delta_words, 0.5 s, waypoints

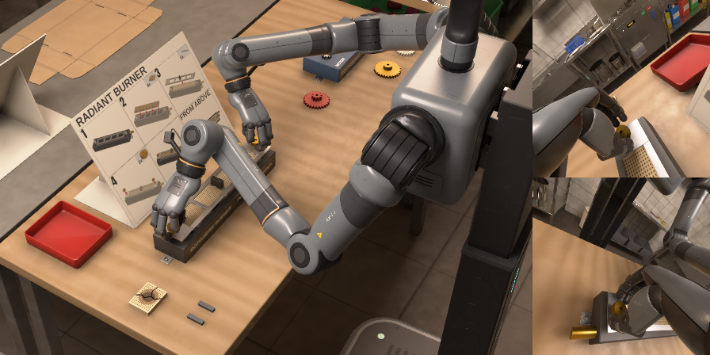R -21 1371 1593, -1 100 -1, 52 -1 -86, 31, tips 17 23 124, 26 70 125, 6 70 125, -13 40 67. L -211 1371 1301, -2 100 1, 54 0 84, 30, tips 17 -23 123, 26 -70 125, 6 -70 125, -13 -41 67. Camera 2277, 0 69 73, 100 0 0

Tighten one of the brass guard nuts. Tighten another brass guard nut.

R up 1 tipaway 0 close 10t500505500i499494500m500495500r500500499 L right 1 up 1 away 1 tipaway 0 close 9t500496500i500505500m500506499r500500500
